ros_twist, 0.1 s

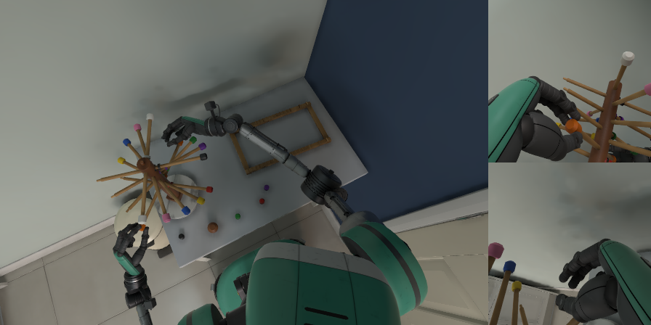R 635 123 223, -21 96 -17, 94 15 -30, 14, tips 15 32 125, 24 61 126, 6 61 125, -10 40 66, -21 39 59. L 403 301 216, 64 -76 12, -44 -49 -75, 14, tips 14 -32 124, 24 -60 126, 6 -62 125, -10 -41 63, -22 -40 56. Base. Camera 175 61 1079, 31 -14 -94, -43 -90 -1

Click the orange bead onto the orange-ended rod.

right_twist: {linear: {x: 0.000, y: 0.000, z: 0.000}, angular: {x: 0.00, y: 0.00, z: 0.00}}
right_gripper: {position: 0.014}
right_thumb: {thumb_x: 0.000, thumb_y: 0.000, thumb_z: 0.000}
right_index: {index_x: 0.000, index_y: 0.000, index_z: 0.000}
right_middle: {middle_x: 0.000, middle_y: 0.000, middle_z: 0.000}
right_ring: {ring_x: 0.000, ring_y: 0.000, ring_z: 0.000}
right_little: {little_x: 0.000, little_y: 0.000, little_z: 0.000}
left_twist: {linear: {x: 0.000, y: 0.000, z: 0.000}, angular: {x: 0.00, y: 0.00, z: 0.00}}
left_gripper: {position: 0.000}
left_thumb: {thumb_x: 0.000, thumb_y: 0.000, thumb_z: 0.000}
left_index: {index_x: 0.000, index_y: 0.000, index_z: 0.000}
left_middle: {middle_x: 0.000, middle_y: 0.000, middle_z: 0.000}
left_ring: {ring_x: 0.000, ring_y: 0.000, ring_z: 0.000}
left_little: {little_x: 0.008, little_y: 0.000, little_z: -0.011}
cmd_vel: {linear: {x: 0.000, y: 0.000}, angular: {z: 0.00}}
